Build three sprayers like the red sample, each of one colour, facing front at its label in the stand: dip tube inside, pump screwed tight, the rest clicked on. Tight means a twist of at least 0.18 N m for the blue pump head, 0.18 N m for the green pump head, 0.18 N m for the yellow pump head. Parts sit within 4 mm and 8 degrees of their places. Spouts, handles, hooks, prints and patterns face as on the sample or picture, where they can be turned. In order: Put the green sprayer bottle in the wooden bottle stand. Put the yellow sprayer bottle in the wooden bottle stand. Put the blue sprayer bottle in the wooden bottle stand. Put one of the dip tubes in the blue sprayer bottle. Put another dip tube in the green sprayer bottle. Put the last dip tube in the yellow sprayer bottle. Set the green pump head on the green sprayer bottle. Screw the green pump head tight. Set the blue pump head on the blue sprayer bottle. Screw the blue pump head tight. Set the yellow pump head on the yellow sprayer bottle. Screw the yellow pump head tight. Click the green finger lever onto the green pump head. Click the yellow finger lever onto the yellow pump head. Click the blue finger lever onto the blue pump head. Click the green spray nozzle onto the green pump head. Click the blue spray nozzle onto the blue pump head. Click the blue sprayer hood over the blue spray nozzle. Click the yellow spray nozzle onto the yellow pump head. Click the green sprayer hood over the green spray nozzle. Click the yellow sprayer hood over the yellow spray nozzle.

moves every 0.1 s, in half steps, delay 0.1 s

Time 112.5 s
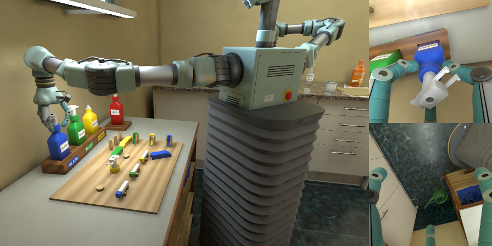C521 R626546575500600500414500448142t500418647i571541647m429541647e690486544 L383580434500600500531500405044t500530647i526485647m474485646e447528405

L504498498500370502500
L502496500500374502500
L502496500502392500500
L504496500502416500500
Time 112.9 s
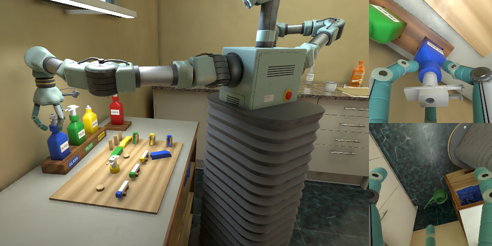C521 R626546575500600500414500448142t500418647i571541647m429541647e690486544 L383580434500600499591500459044t500530647i526485647m474485646e447529405

L504496498500450500500
hold
L502496500500494500500
hold
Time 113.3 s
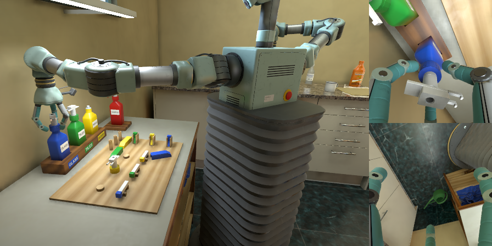C521 R626546575500600500414500448142t500418647i571541647m429541647e690486544 L383580434500600500599500488044t500530647i526485647m474485646e447529405

hold
Lt500495500i495503500m504502500
hold
Lt500495500i495503500
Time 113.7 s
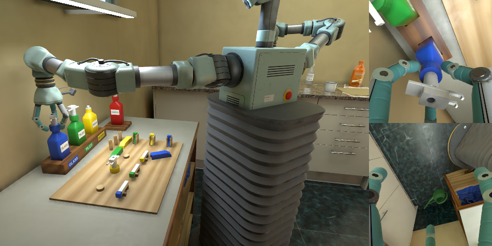C521 R626546575500600500414500448142t500418647i571541647m429541647e690486544 L383580434500600500599500489039t500527647i524486647m476486646e447529405

Lt500495500i495503500m504502500
Lt500495500i495503500
Lt500499499i498502499m501500500
L504498498t500494497i492505496m507504497
Lt500489495i486509492m513508494
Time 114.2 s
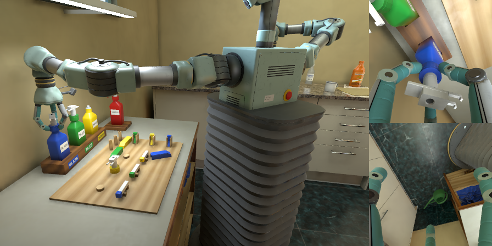C521 R626546575500600500414500448142t500418647i571541647m429541647e690486544 L383580434500600500599500488032t500524647i520488648m478487647e447529405

Lt500486495i483510491m517510492
Lt500487495m516509492
L502498498500512502500t500491497i489507495m511506495
L502500498500534502500
